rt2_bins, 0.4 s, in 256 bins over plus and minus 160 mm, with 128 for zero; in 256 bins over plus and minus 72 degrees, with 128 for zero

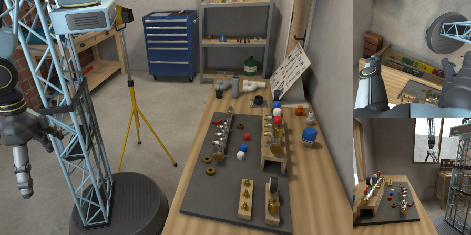R -38 -544 285, 0 0 -100, 0 100 0, 152, tips 0 -93 176, 30 124 157, 0 90 178, -30 124 157. Base. Camera 304 -1137 733, 8 86 -51, 99 -13 -7

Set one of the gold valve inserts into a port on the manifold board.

0 173 131 136 128 128 148 27 128 138 128 128 128 128 128 118 128 128 128 128 128 128 128
